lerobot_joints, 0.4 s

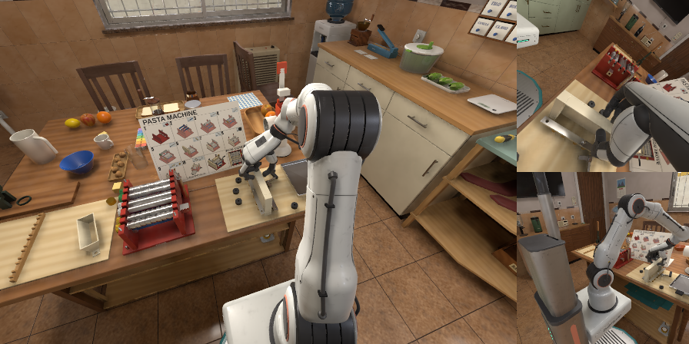R joints 19 25 97 10 89 -151, 565 -43 102, 1 0 -100, -1 100 0, 16, tips 24 40 154, 24 93 156, 9 62 105, -14 57 94, -30 55 85. Torso joints 417. Base. Head -18 46. Camera 18 131 725, 66 -21 -72, -30 -95 0
{"j1.pos": 18.6, "j2.pos": 25.3, "j3.pos": 97.2, "j4.pos": 10.3, "j5.pos": 88.7, "j6.pos": -150.6, "grip.pos": 12, "thumb_x.pos": 24.0, "thumb_y.pos": 40.2, "thumb_z.pos": 154.1, "index_x.pos": 24.2, "index_y.pos": 93.1, "index_z.pos": 156.2, "middle_x.pos": 9.1, "middle_y.pos": 62.1, "middle_z.pos": 105.4, "ring_x.pos": -13.9, "ring_y.pos": 57.1, "ring_z.pos": 94.0, "little_x.pos": -30.0, "little_y.pos": 55.1, "little_z.pos": 85.1, "t1.pos": 417.2, "forward.pos": 0.0, "left.pos": 0.0, "turn_left.pos": 0.0, "pan.pos": -17.7, "tilt.pos": 45.8}

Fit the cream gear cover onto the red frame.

{"j1.pos": 18.6, "j2.pos": 25.2, "j3.pos": 97.3, "j4.pos": 10.4, "j5.pos": 88.6, "j6.pos": -150.6, "grip.pos": 7, "thumb_x.pos": 25.0, "thumb_y.pos": 45.2, "thumb_z.pos": 153.4, "index_x.pos": 25.5, "index_y.pos": 87.5, "index_z.pos": 154.7, "middle_x.pos": 8.7, "middle_y.pos": 62.4, "middle_z.pos": 104.7, "ring_x.pos": -13.9, "ring_y.pos": 57.1, "ring_z.pos": 92.0, "little_x.pos": -30.0, "little_y.pos": 56.0, "little_z.pos": 83.1, "t1.pos": 417.2, "forward.pos": 0.1, "left.pos": -0.1, "turn_left.pos": 0.0, "pan.pos": -17.6, "tilt.pos": 45.9}
